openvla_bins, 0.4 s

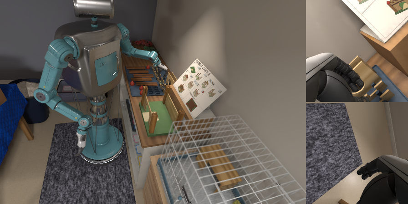R -529 307 1128, -67 48 57, 29 87 -39, 96, tips 15 -12 123, 21 106 124, 4 106 125. L 85 -236 1494, -9 73 67, -97 9 -23, 20, tips 15 -29 124, 21 -64 125, 4 -64 125. Base. Camera 1774, 15 -74 -65

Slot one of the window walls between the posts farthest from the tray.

128 128 128 128 128 128 255 128 128 128 128 128 128 128 128 128 186 110 182 128 126 126 53 128 128 128 128 128 128 128 128 128 128 128 128
